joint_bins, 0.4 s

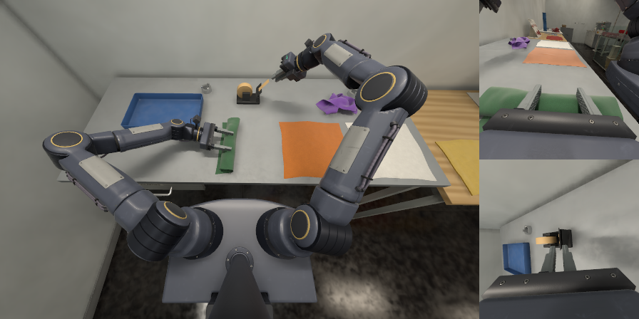R joints 9 48 10 57 11 55 -5, 696 -167 1009, 38 56 -74, 0 -80 -60, 13. L joints 49 65 52 105 10 45 66, 424 43 902, -9 -97 -24, -100 9 0, 70. Torso joints 495. Base. Head 0 63. Camera 36 0 1488, 45 0 -89, 0 -100 0

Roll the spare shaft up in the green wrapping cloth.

128 128 128 128 128 128 128 30 132 125 128 126 128 135 127 163 128 128 128 128 128 128
